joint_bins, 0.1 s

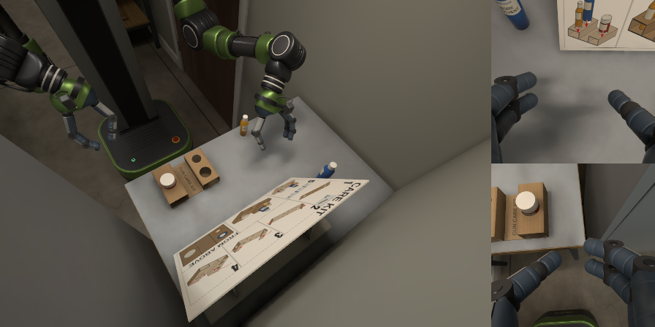R joints -2 5 132 39 -98 99, 545 -137 162, 59 0 -81, 0 -100 0, 22, tips 0 -20 146, 12 19 146, -12 19 146. L joints 13 37 77 48 -95 73, 764 269 122, 53 -5 -85, -9 -100 0, 71, tips 0 45 145, 12 -44 147, -12 -43 147. Torso joints 545. Base. Camera 1004 -68 687, -35 34 -88, 57 81 9

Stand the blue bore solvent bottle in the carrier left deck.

128 128 128 128 128 128 45 128 128 128 128 128 128 128 128 128 133 134 117 129 131 124 145 128 128 128 128 128 128 128 128 128 128 128 128 128
